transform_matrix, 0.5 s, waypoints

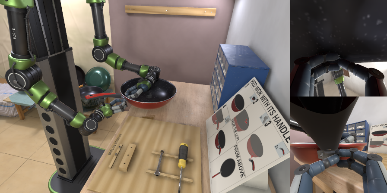R 327 16 940, 69 66 29, 67 -74 8, 0, tips 0 -7 130, 12 8 131, -12 2 128. L 328 21 954, -58 -70 -41, 65 -70 28, 0, tips 0 7 128, 12 -9 131, -12 -3 128. Base. Camera 699 -742 1439, -29 82 -49, 94 34 2
right matrix: -0.272 0.667 0.693 0.327 -0.137 -0.740 0.658 0.016 0.953 0.084 0.293 0.940; gripper: 0.000; thumb: 0.000 -0.007 0.130; index: 0.012 0.008 0.131; middle: -0.012 0.002 0.128
left matrix: 0.483 0.653 -0.583 0.328 0.105 -0.705 -0.702 0.021 -0.869 0.278 -0.409 0.954; gripper: 0.000; thumb: 0.000 0.007 0.128; index: 0.012 -0.009 0.131; middle: -0.012 -0.003 0.128
base: 0.000 0.000 0.000

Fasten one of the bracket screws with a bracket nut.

right matrix: -0.269 0.667 0.695 0.328 -0.135 -0.740 0.659 0.017 0.954 0.083 0.289 0.940; thumb: 0.000 -0.001 0.125; index: 0.012 0.000 0.126; middle: -0.012 0.001 0.127
left matrix: 0.820 0.198 -0.536 0.327 -0.326 -0.609 -0.723 0.023 -0.470 0.768 -0.435 0.951; thumb: 0.000 0.002 0.126; index: 0.012 -0.001 0.126; middle: -0.012 -0.001 0.127
